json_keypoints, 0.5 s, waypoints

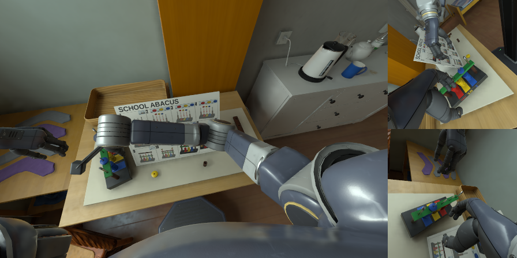R 368 224 210, 0 0 -100, 69 72 0, 46, tips 14 17 124, 24 77 125, 7 77 125, -10 41 62, -21 39 56. L 385 430 225, 0 0 -100, -10 100 0, 46, tips 15 -16 125, 24 -77 126, 6 -77 125, -10 -40 66, -21 -39 60. Base. Head -11 57. Camera 102 -10 689, 53 -11 -84, -20 -98 0
{"right": {"points": [367.6, 223.2, 329.5, 345.3, 200.0, 209.4, 390.6, 247.4, 209.7], "thumb": [14.5, 16.5, 124.1], "index": [23.6, 77.0, 125.3], "middle": [6.8, 77.1, 125.3], "ring": [-9.8, 40.8, 62.5], "little": [-21.4, 39.4, 56.1]}, "left": {"points": [384.9, 430.3, 345.5, 382.1, 463.2, 225.5, 388.4, 397.5, 225.5], "thumb": [15.1, -15.9, 124.6], "index": [24.1, -76.8, 125.5], "middle": [6.2, -76.9, 125.2], "ring": [-10.1, -40.3, 65.6], "little": [-21.3, -38.8, 59.6]}, "base": [0.0, 0.0, 0.000], "head": [-0.199, 1.001]}

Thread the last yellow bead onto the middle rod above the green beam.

{"right": {"points": [370.5, 72.7, 322.1, 347.8, 48.5, 202.2, 393.3, 96.2, 202.1], "thumb": [14.6, 16.2, 124.1], "index": [24.0, 77.0, 125.3], "middle": [6.8, 77.2, 125.2], "ring": [-9.8, 39.9, 66.0], "little": [-21.7, 39.5, 59.4]}, "left": {"points": [373.7, 288.0, 348.3, 368.7, 320.6, 228.2, 379.8, 255.1, 228.3], "thumb": [15.2, -16.0, 124.6], "index": [24.0, -76.6, 125.5], "middle": [6.1, -76.7, 125.1], "ring": [-10.2, -40.2, 65.5], "little": [-21.2, -39.2, 58.9]}, "head": [-0.202, 1.001]}
